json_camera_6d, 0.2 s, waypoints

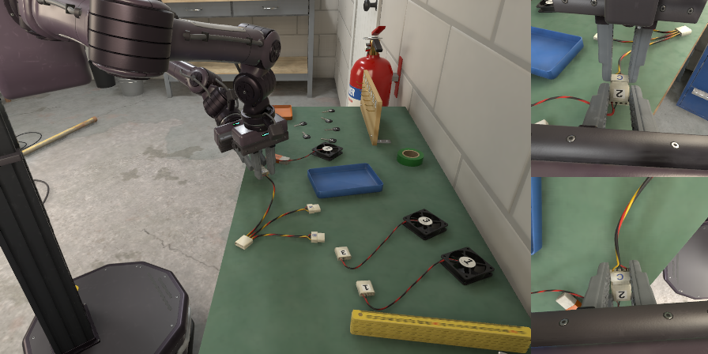R -2 -14 882, 9 80 59, -87 35 -34, 22. L -22 -35 914, 47 75 -47, -88 35 -32, 23. Camera 491, -3 -85 -52
{"right": {"position": [-0.002, -0.014, 0.882], "rotation": [0.481, 0.484, -0.731, -0.872, 0.351, -0.341], "gripper": 0.022}, "left": {"position": [-0.022, -0.035, 0.914], "rotation": [0.080, -0.561, -0.824, -0.880, 0.349, -0.322], "gripper": 0.023}}

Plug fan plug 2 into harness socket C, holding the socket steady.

{"right": {"position": [-0.004, -0.018, 0.890], "rotation": [0.477, 0.512, -0.714, -0.875, 0.350, -0.333], "gripper": 0.000}, "left": {"position": [-0.021, -0.032, 0.899], "rotation": [0.066, -0.582, -0.810, -0.878, 0.352, -0.324], "gripper": 0.000}}
